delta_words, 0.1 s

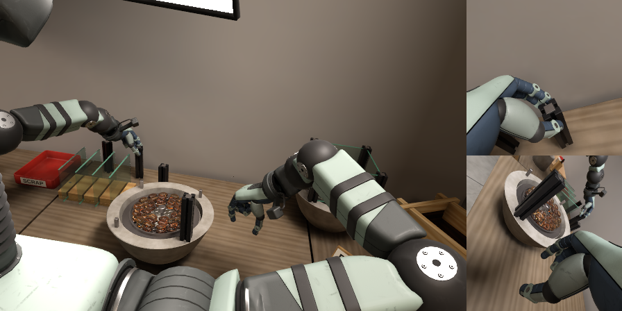R 79 472 570, 0 100 0, -81 0 59, 30, tips 13 10 105, 12 69 105, 5 36 62, -8 34 55. L -254 537 969, 49 86 9, 19 0 -98, 19, tips 13 -22 105, 20 -53 106, 6 -54 105, -8 -34 53. Base. Camera 1490, 5 47 88, 99 -11 0

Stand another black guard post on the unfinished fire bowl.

R right 0 open 1t500500500i500500500m500500499r500500499 L up 34 tipaway 0 close 15t502484495i498510497m500508497r500500498 B500500500
